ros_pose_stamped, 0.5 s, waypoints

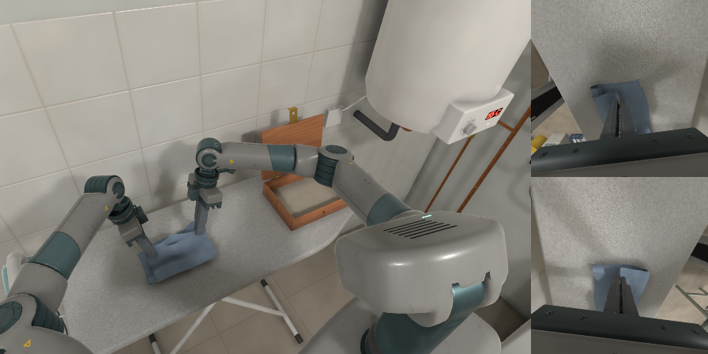R 648 -92 933, -12 26 -96, -98 13 16, 3. L 662 57 931, -20 -21 -96, 97 -21 -15, 4. Base. Camera 54 250 1827, 50 -51 -70, -65 -75 8
right_pose: {position: {x: 0.6480, y: -0.0921, z: 0.9325}, orientation: {x: -0.644, y: 0.751, z: 0.139, w: 0.041}}
right_gripper: {position: 0.0026}
left_pose: {position: {x: 0.6622, y: 0.0573, z: 0.9314}, orientation: {x: 0.763, y: 0.629, z: -0.146, w: 0.020}}
left_gripper: {position: 0.0036}
base: {forward: 0.0000, left: 0.0000, turn_left: 0.000}

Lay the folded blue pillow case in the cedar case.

right_pose: {position: {x: 0.6844, y: -0.0996, z: 0.9067}, orientation: {x: -0.645, y: 0.749, z: 0.151, w: 0.031}}
right_gripper: {position: 0.0316}
left_pose: {position: {x: 0.6972, y: 0.0512, z: 0.9054}, orientation: {x: 0.763, y: 0.628, z: -0.154, w: 0.006}}
left_gripper: {position: 0.0320}
base: {forward: -0.0006, left: -0.0003, turn_left: 0.000}
